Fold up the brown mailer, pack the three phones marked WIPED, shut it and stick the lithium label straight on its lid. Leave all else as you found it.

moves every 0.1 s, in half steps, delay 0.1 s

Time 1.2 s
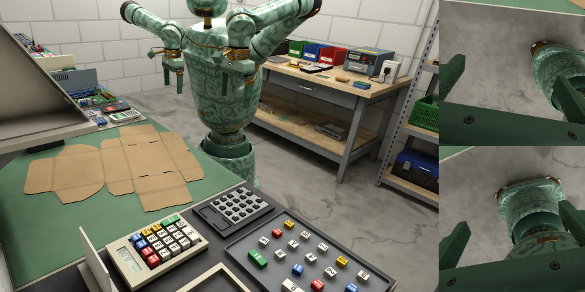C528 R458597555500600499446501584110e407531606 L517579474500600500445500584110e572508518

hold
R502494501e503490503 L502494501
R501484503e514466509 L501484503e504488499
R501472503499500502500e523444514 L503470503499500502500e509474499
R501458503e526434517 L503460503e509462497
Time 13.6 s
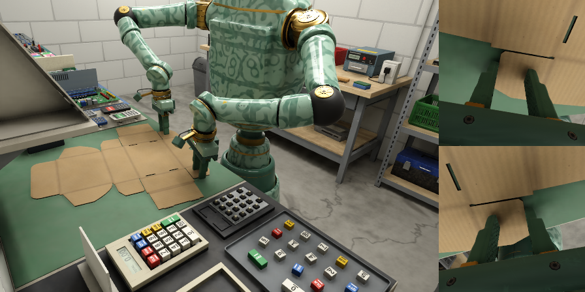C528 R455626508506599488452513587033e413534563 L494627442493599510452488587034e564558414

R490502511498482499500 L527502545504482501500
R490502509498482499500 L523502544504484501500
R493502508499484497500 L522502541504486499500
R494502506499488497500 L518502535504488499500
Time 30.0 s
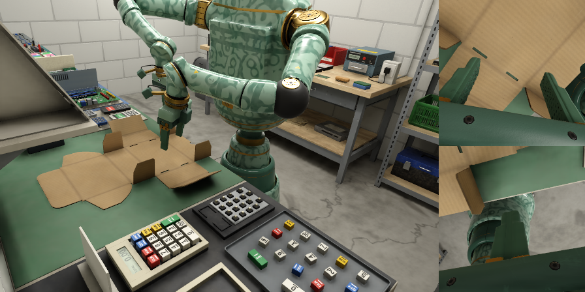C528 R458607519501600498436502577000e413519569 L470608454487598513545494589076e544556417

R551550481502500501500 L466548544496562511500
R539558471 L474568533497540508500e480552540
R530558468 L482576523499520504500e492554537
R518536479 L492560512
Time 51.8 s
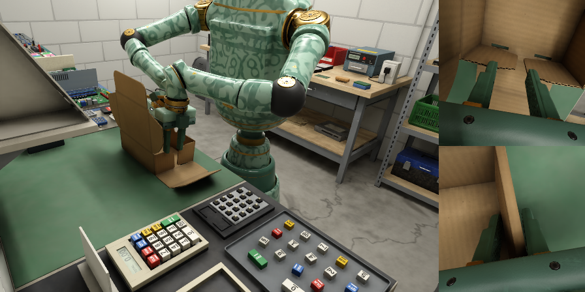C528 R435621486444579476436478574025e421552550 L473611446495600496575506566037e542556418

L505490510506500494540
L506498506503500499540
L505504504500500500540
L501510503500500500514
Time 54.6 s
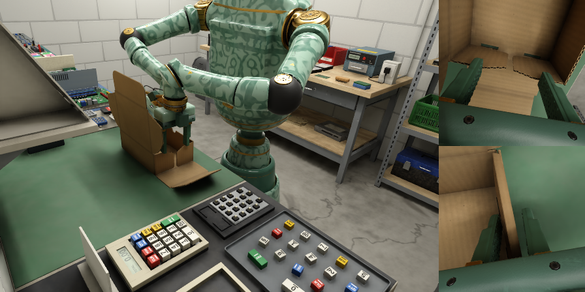C528 R434619486443578474437478574026e420551551 L474610448499600500575500567070e540554418

R494522504e503504497
R494524504
R496524505
R494524504
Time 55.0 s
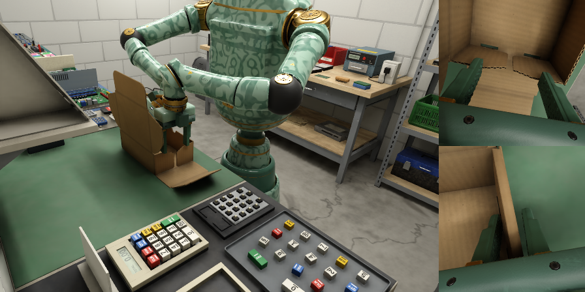C528 R434621486443577473436478574026e421552551 L474610448500600500575500567070e540554418

R494524504
L504520501501500498500
hold
hold
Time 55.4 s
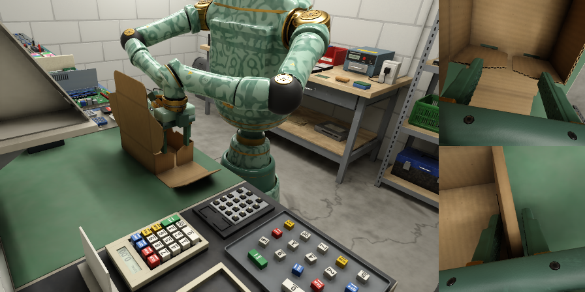C528 R434622486444579474436478574026e421552551 L474610448500600500575500567069e540554418

R496514505500500500500
R508494507503504484500 L502510501
R520474509509508467500 L507498498501496498500
R521472507518508453500 L531484489501478498500
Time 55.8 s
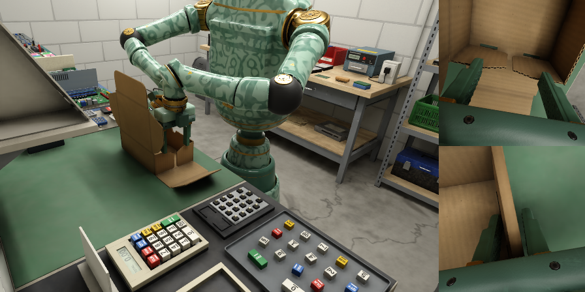C528 R435622487448582477436481574025e420551552 L474610448500600501575500567069e540554418

R519488506525506443500 L554472476503456499500
R518498504528506442500 L559476463504440499500
R514500503527504446500 L555490455507430498460
R508498501516502465500 L549498449507426498460
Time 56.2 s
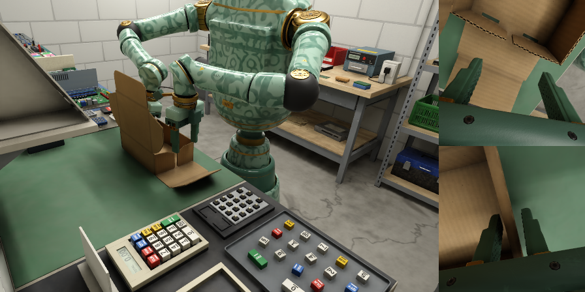C528 R439618488483598494435493576025e417546554 L484606443500600502553498585071e550550413

R504500499505502485483 L548502446505426497460
R502500501 L546502444504426499467
L543504441504426499500
R499504502499500502497 L537508441507426498500
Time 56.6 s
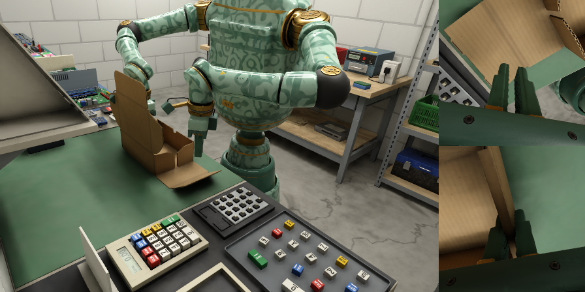C528 R440618488500600501435499576010e417546554 L494606432498600506499494600000e564546410

R500506500 L530514443507428498500
L519536456504430499500
L509560473504436499500
L501582492503460499500
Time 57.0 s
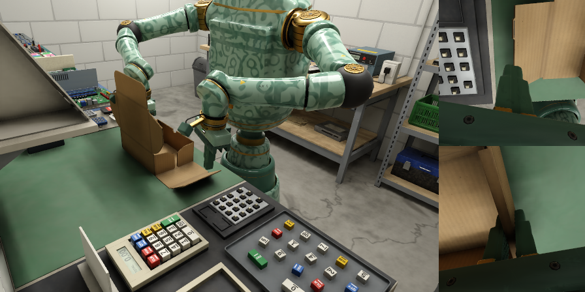C528 R440618488500600501435499576009e418546554 L500610420495600508447490584000e574545410

R499506502 L495588503
L496558507
L499520504
L499502502
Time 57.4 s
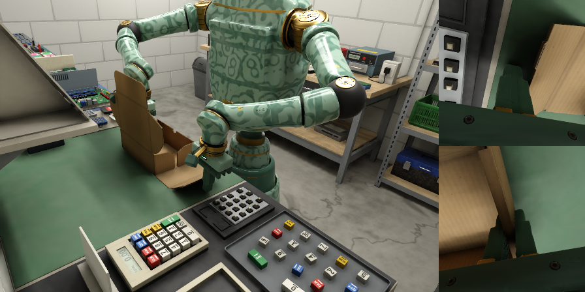C528 R440618488500600501435499576009e417546554 L500626419494599508433490574000e573552412

hold
hold
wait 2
L501498503
hold
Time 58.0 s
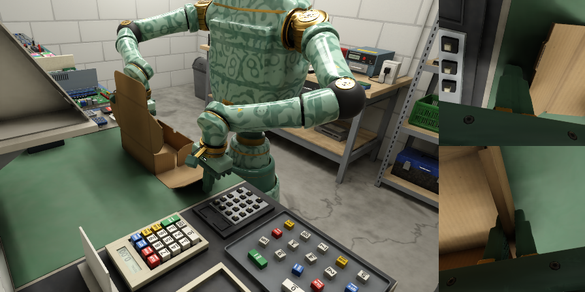C528 R440618488500600501435499576009e417546554 L500626419494599508433490574000e573552412

hold
hold
L478500514508500507500
L458498530514500515500
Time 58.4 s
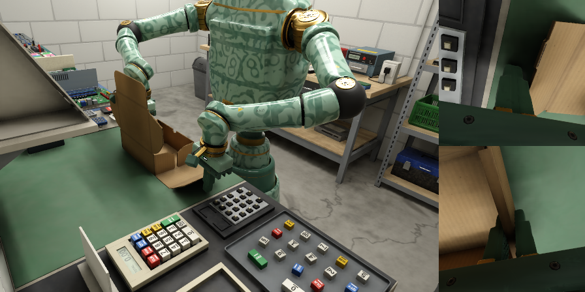C528 R440618488500600501435499576009e417546554 L500626420493599509434489574000e573552412

L454498542514500515500
L458496545511500512500
L468476533508498515500
L476452521505496523500
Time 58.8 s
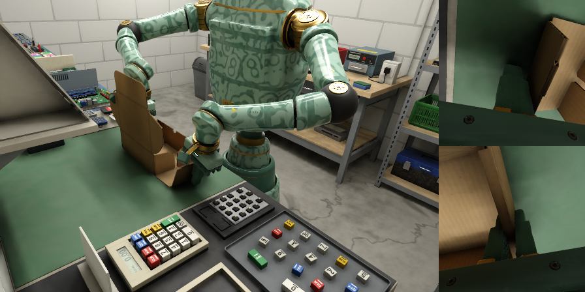C528 R440618488500600501435499576009e417546554 L491625428483597518435475572000e570555413

L478440516503494528500
L475444517503492528540
R502506501502500501500 L472458520506492532540
L470472520508492532540
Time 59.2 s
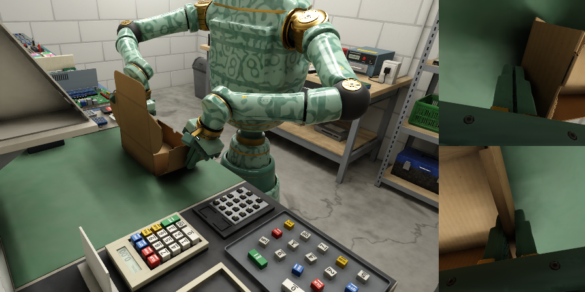C528 R440618488499600501435499576009e417546554 L486613432463591519438461568017e576553412

R502506501 L466486526509490530521
L459492533506490527500
L458494537499490523500
L459496535490488518500
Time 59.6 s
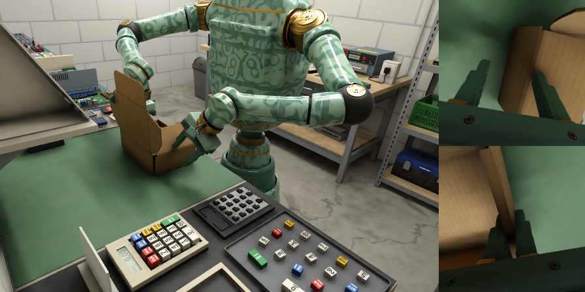C528 R440618488499600501435499576009e417546554 L478610438443580520444445562054e580556414

L462496532478486509500
L467496529469484504485
L477500520470488501500
L487504506473492497500
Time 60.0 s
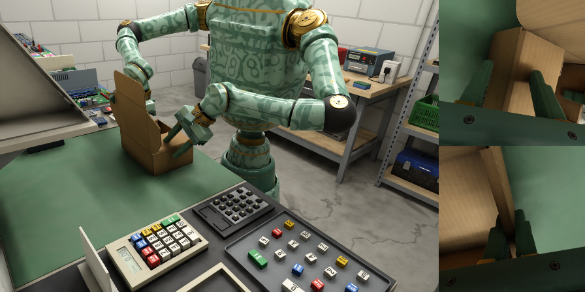C528 R440618488499600501435499576009e417546554 L470609445437577500442452566038e573564416

L496506501476494496500
L498506499477494494484
L498508499472496489500
L499508497469496485500
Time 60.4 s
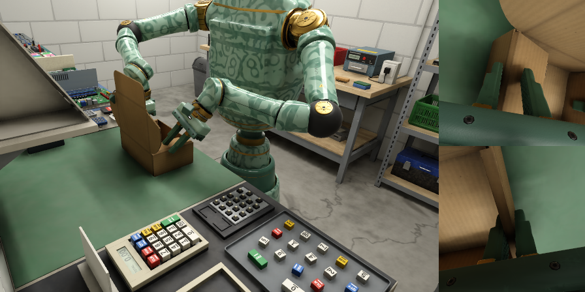C528 R440618488499600501435499576009e417546554 L469609445439577483437466570024e567568419

L499508497478498490500
L499508497491500495500
hold
hold
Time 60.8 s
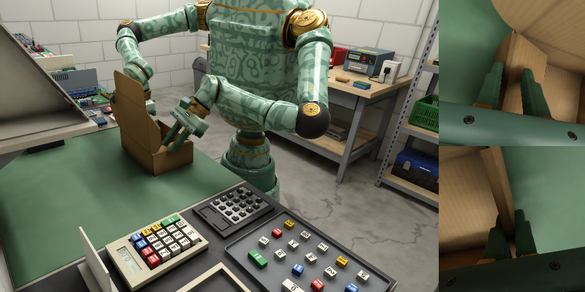C528 R440618488499600501435499576009e418546554 L469609445443577472435478573024e561570421

L498522499489500490503
L495534503477502480500
L498540499473502474500
L504538495473500474497
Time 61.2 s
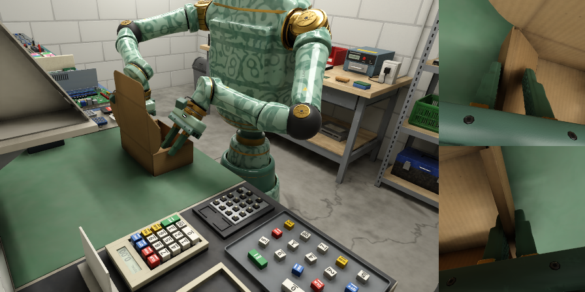C528 R440618488499600501435499576009e417546554 L468613445449578464434492575028e556572423

L510534489474500477500
L515528486478502478500
L516522484484500480500
L514516484487500483500
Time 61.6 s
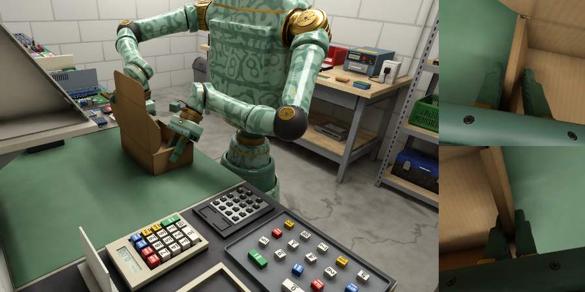C528 R440618488499600501435499576009e417546554 L470618444460578452435513575025e550575427

L513520485491498489500
L511526487e500500500
L511532487
L509530486
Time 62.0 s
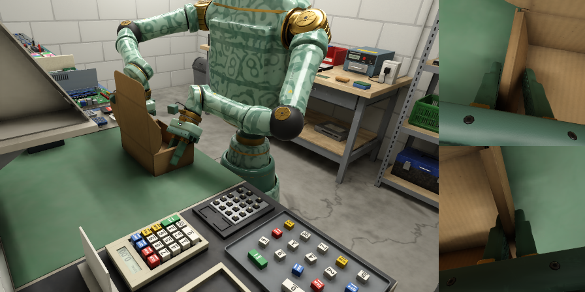C528 R440618488500600500435500576009e418546554 L470621443464578448436520574027e548576429

L506524489
L506526489
L506526489
hold
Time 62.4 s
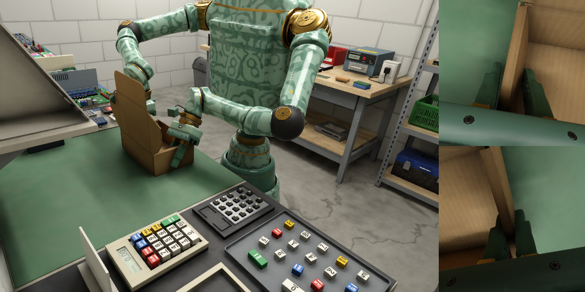C528 R440618488500600500435500576009e418546554 L471622443465578449436520574027e548576429

hold
L506504487
L506486487
L504482487
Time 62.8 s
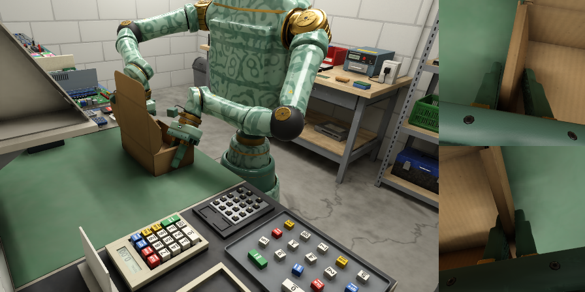C528 R440618488500600500435500576009e418546554 L471622443466579449436521574027e548576429

L504490489
L502504494
L502514494
L502518494
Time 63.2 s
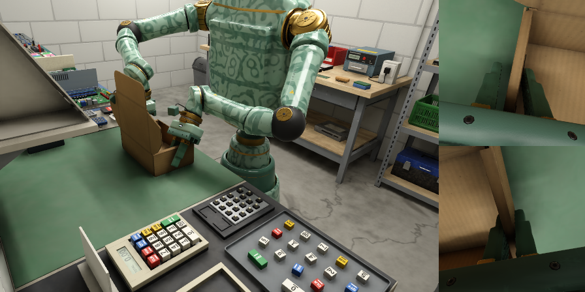C528 R440618488500600500435500576009e418546554 L471621442466578448436521574026e549576428

L504520495
L504522495
L504524495e499500497
L504526495
